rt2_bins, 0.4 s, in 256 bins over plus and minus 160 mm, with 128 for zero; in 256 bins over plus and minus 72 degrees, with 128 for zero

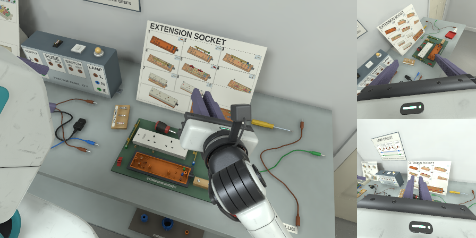R 464 -200 378, 84 46 -30, 37 -87 -31, 15. L 407 185 310, 55 -56 -62, -72 -69 -2, 128. Camera 51 -293 821, 59 21 -78, 36 -93 3

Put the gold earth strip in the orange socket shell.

0 166 176 79 118 137 123 238 132 141 97 141 142 144 0
